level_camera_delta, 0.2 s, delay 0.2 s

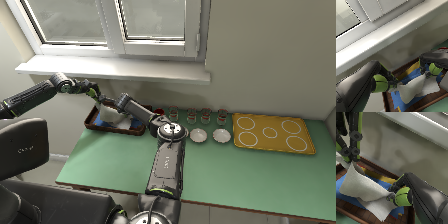R -248 756 731, -24 97 4, 17 0 99, 0, tips 14 39 126, 23 50 126, 8 50 126, -10 43 56, -22 42 51. L -369 671 750, 21 98 -3, -22 2 -97, 0, tips 14 -40 126, 26 -46 124, 6 -51 127, -10 -43 56, -22 -42 51. Base. Camera 819, -3 71 70, 100 5 0

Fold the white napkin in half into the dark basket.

R508477495501498499500t504531486i496487494m496485491r500500500l500500500 L493499499501500499500t504468486i493511495m498516491r500500500l500500500 B500500500
